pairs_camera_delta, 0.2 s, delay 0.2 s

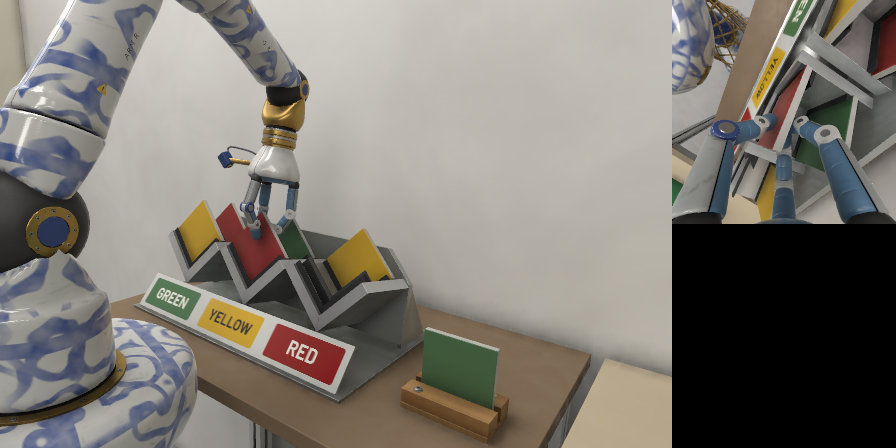R -125 15 844, -16 99 5, 59 6 80, 4, tips 0 -17 146, 5 3 146, -6 3 145. Base. Camera 381, 2 -97 -22

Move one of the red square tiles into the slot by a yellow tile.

position x=+3 y=-20 z=-1 grip=+35 thumb thumb_x=+0 thumb_y=+31 thumb_z=-22 index index_x=-35 index_y=-20 index_z=-38 middle middle_x=+36 middle_y=-20 middle_z=-37
